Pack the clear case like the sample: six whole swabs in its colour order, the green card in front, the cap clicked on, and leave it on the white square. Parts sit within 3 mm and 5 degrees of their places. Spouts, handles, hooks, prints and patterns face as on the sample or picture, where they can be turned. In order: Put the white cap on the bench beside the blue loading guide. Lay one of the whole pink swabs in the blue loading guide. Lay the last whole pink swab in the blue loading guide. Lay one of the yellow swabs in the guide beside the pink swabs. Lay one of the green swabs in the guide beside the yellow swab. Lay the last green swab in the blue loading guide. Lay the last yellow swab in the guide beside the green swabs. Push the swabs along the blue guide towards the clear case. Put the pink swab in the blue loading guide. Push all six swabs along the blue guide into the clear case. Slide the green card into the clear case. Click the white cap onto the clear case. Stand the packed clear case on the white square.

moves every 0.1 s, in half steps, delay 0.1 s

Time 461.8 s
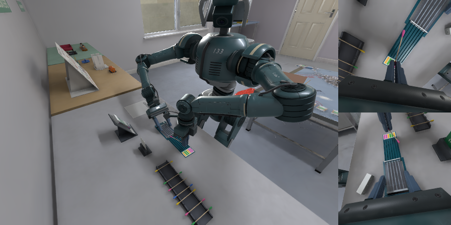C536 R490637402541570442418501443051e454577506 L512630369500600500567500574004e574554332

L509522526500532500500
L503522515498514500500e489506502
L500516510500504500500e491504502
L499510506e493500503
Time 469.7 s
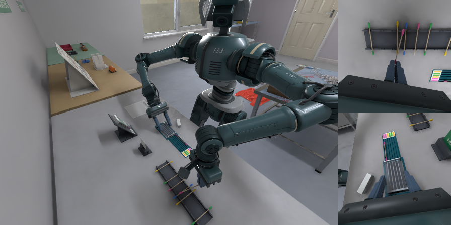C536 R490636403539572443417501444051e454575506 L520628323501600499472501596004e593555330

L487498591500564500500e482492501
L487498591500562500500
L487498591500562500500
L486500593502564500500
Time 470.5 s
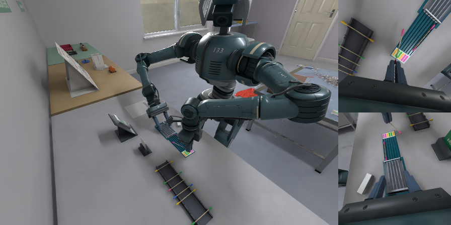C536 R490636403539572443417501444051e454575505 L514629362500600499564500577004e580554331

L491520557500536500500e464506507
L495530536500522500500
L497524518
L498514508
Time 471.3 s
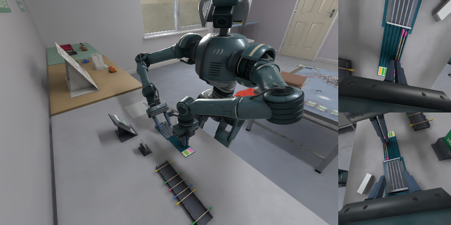C536 R490636403539572443417501444051e454576506 L512636374500600500584500554004e570557333

hold
R488482520 L499496504500500502510
R488482522 L499494504500500502505
R486482522504502501500 L499482504
R485482524 L499470504498498500500
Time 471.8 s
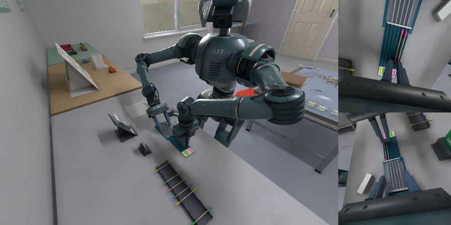C536 R490636403539572443417500444051e454576506 L512636374500600500584500554009e571557333

L494468497498484500500
L488472488500468500500
L482480478500452500500
L479492472498438498500
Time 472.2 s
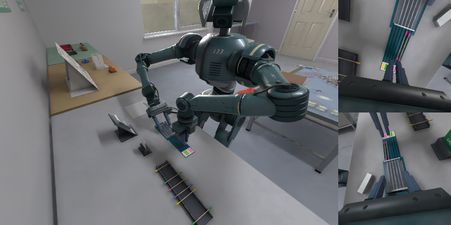C536 R490636403539572443417501444051e454576506 L511630372499600499577501564009e572555333

L475496469498434498500
L475496471500434500500e496496501
L475496471500434502500
L475496469498434500500
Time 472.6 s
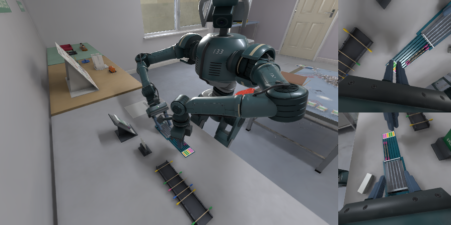C536 R490636403539572443417501444051e454576506 L506629365500600500537500593009e571555333

L475496469498434500500
L475496471498434500500
L477496471500436500500
L477494471500440500500
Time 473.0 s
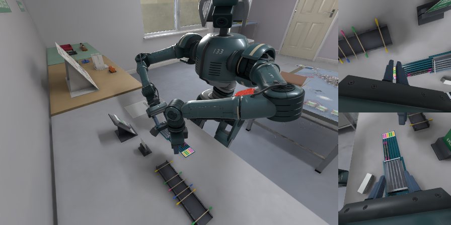C536 R490636403539572443417501444051e454576506 L500629357501600499487501599009e569555334

L482494478498450500500
L488496488498464500500
L493498495498480502500
L496498499498490502500
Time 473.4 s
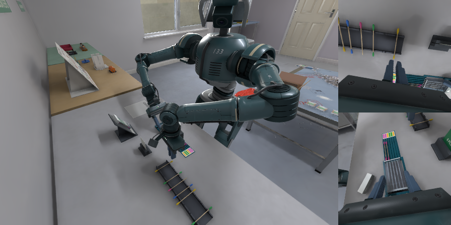C536 R490636403539572443417501444051e454576506 L496628352501600499451501587009e567556334

L498496502
L500496502500498500500e498490502
Le498490502
hold
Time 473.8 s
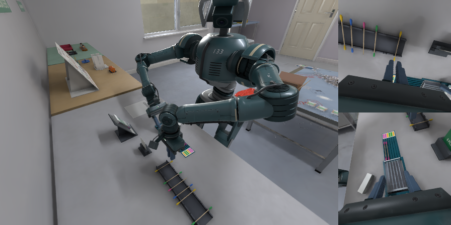C536 R490636403539572443417501444051e454576506 L495629351500600499447501585009e567555335

hold
hold
hold
L501508506
L503520507
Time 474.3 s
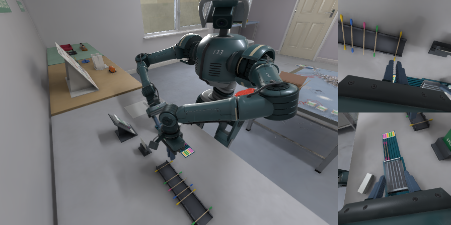C536 R490636403539572443417501444051e454576506 L495629351500600499447501584009e567554335

L505526505
L503522505
L501514504
L501506504
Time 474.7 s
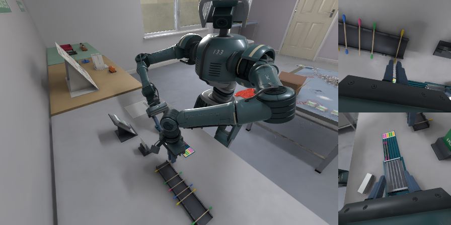C536 R490636403539572443417501444051e454576506 L496634351500600499447501585009e566557335

L501502504
L501500504498500500497
hold
L499496506
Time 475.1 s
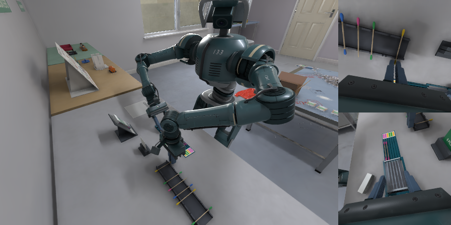C536 R490636403539572443417501444051e454576506 L496636351500600499446501584005e566558335

hold
L499494504
L499482504
L501470504500502500496
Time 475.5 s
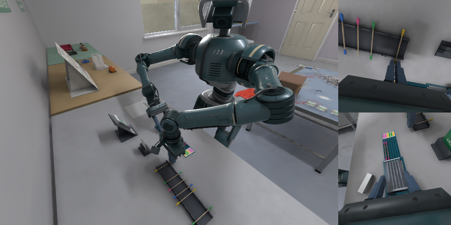C536 R490636403539572443417501444051e454576506 L496635351500600499447501584004e566558335

L504464509500510500500
L507466516500522500500
L512478525498540500509
L517490530498552500500
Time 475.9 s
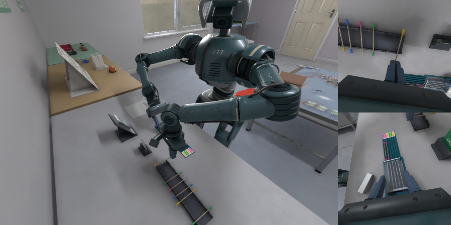C536 R490636403539572443417501444051e454576506 L497628353500600499458501591003e568555334

L520496532500558500500
L520498534500562500500
L520500534500562500500
L520500534500562500500
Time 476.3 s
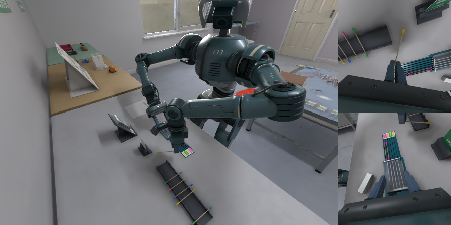C536 R490636403539572443417501444051e454576506 L502628359500600499502501600004e570555334

L522500535500562500500e504496499
L520498534500562500500e504490499
L520498534500562500500
L520500534498562500500
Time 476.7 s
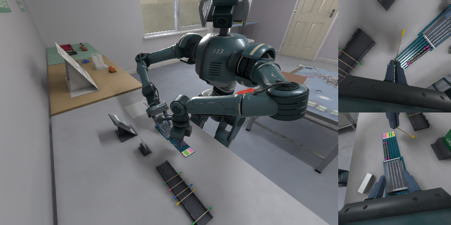C536 R490636403539572443417501444051e454576506 L506629366500600499548501588004e571554333

L520504532498558500500
L517510530500552500500
L512520525500538500500
L507528518500524500500
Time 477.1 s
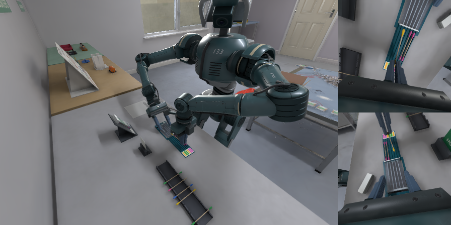C536 R490636403539572443417501444051e454576506 L510631371500600499580501560004e571555333

L502524513500512500500
L500514508
L499506506
L499502504
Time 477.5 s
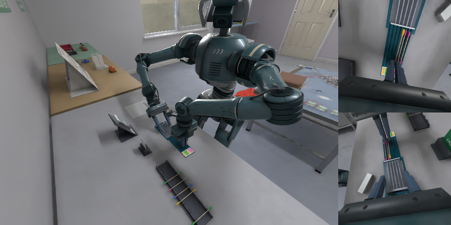C536 R490636403539572443417501444051e454576506 L511636373500600500584500554004e570557333

hold
hold
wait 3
R486484522504502503500 L499498504498500500500
hold
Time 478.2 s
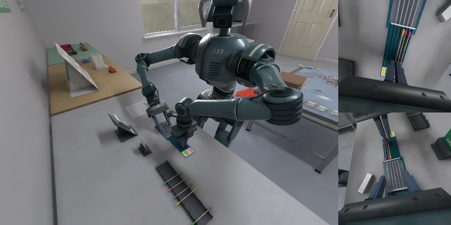C536 R490636403539572443417501444051e454576506 L510636373500600499584500554004e570558333

R486482522506500503500
L499498504500500500510
R486482522504502503500 L499498504500500500505
hold
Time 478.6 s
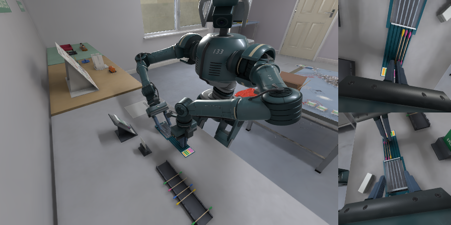C536 R490635403539573444417501444051e454575506 L510636373500600499584500554010e570558333

hold
L501494504
L502482502
L500470500498496500500
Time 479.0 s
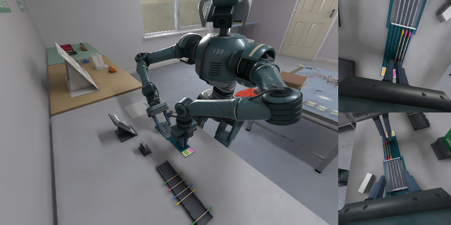C536 R490635403539573444417501444051e453575506 L510636373500600499584500554009e570558333

L498468491498482500500
L494472480500466500500
L492482466500450500500e517488495
L492490456498440500500
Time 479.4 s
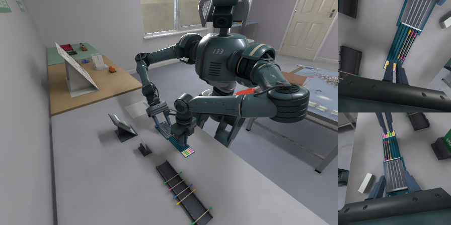C536 R490635403539573444417501444051e453575506 L510630369500600499573500569009e572555333

L493494454498436500500
L493496452500434500500
L491496451500434500500
L489496451498434500500
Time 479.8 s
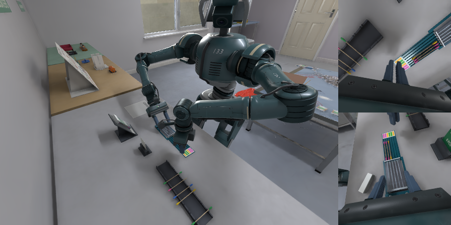C536 R490635403539573444417501444051e454575506 L508629357500600499531500595009e576555332

L491496451498434500500
L493494454498436500500e506494499
L493494454498436500500
L490494455498438502500
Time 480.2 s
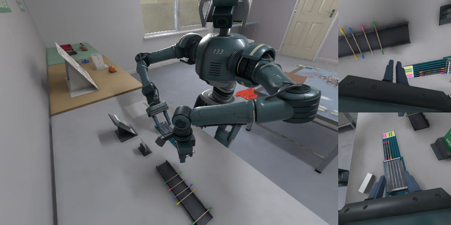C536 R490635403539573444417501444051e453575506 L506629346501600499481501598009e577555332

L492496466498452502500
L494496478500466500500
L496496489500480500500
L499496496498490500500
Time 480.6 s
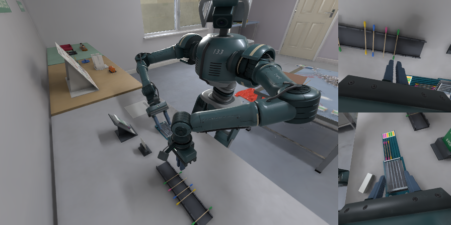C536 R490635403539573444417501444051e453575506 L504628338500600499449501586009e577555332

L500496500498494500500
hold
hold
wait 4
L501510504
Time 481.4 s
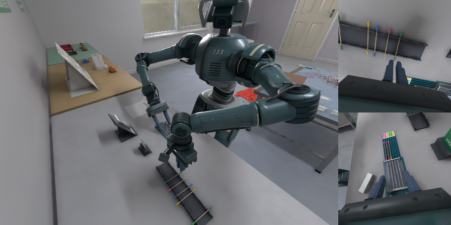C536 R490635403539573444417501444051e453575506 L504628338501600499446501584009e577555332

L503522505
L503524505
L501520506
L501514506
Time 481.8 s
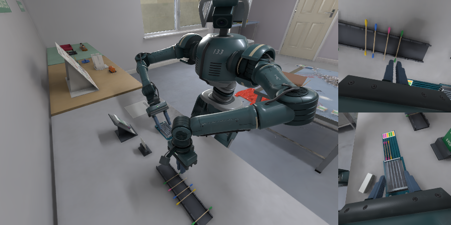C536 R490635403539573444417501444051e453575506 L504633338501600499446501584009e577557332

L501506504
L501502504
L501500504500500500497
hold
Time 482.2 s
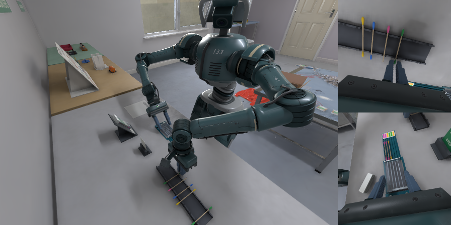C536 R490635403539573444417501444051e453575506 L505635338501600499446501584009e576558332

hold
hold
L499496504
L499484504
L499470506498502500496
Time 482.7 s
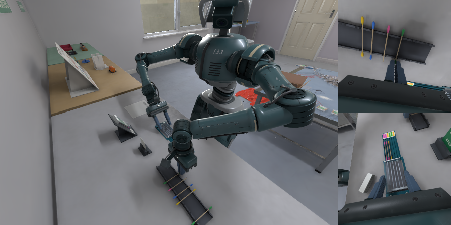C536 R490635403539573444417501444051e453575506 L505635338501600499446501584004e577558332

L500464512498510500500
L502464521500524500500
L504478533500540500509e502484500
L504490544500552500500
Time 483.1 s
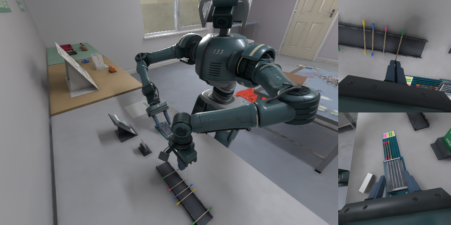C536 R490635403539573444417501444051e453575506 L505629340501600499454501589003e578556332

L505498550500560500500
L505498550500562500500
L506498552500562500500
L506500552500562500500
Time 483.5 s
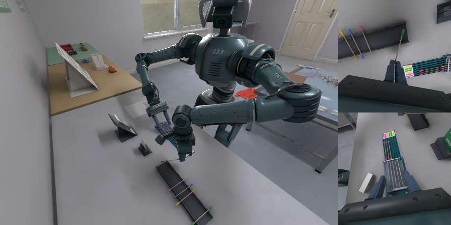C536 R490635403539573444417501444051e453575506 L506628349500600499496501600004e577555332

L505500550500562500500
L505498550500562500500
L507498550500562500500e487492504
L507500550500562500500
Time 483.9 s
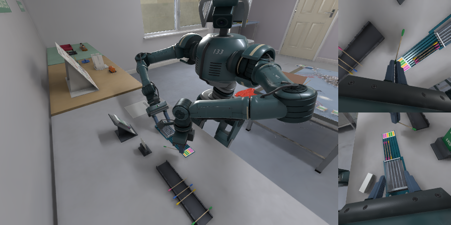C536 R490635403539573444417501444051e453575506 L507629359500600499543501590004e575555332

L505504548500560500500
L504512544500552500500
L501522535500538500500
L502530523500522500500
